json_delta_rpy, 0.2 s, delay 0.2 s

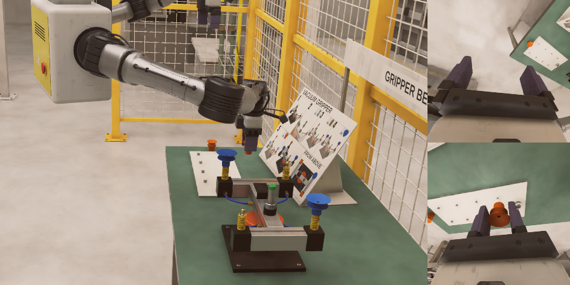R 480 -318 137, 1 0 -100, -35 -94 -1, 36. L 596 245 429, 0 0 -100, 0 -100 0, 94. Camera -401 -1733 740, 44 83 -34, 89 -45 6

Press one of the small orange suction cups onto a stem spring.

{"right": {"position": {"x": -22.4, "y": -35.5, "z": 18.6}, "grip": 0.01}}
